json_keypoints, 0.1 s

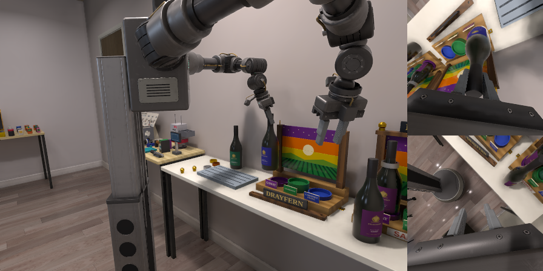R 505 -292 392, -3 34 -94, 99 10 0, 40. L 530 296 362, 34 -2 -94, 6 100 0, 29. Base. Camera 151 -928 542, 3 98 -19, 100 -4 -4
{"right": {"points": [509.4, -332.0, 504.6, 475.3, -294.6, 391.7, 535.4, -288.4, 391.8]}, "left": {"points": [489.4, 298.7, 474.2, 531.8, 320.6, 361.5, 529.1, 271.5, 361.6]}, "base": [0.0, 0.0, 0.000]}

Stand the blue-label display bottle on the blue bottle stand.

{"right": {"points": [509.6, -334.2, 504.0, 475.3, -296.7, 391.2, 535.4, -290.5, 391.2]}, "left": {"points": [489.2, 296.4, 475.8, 531.6, 315.4, 363.1, 529.2, 272.4, 363.1]}, "base": [-0.1, 0.0, -0.063]}
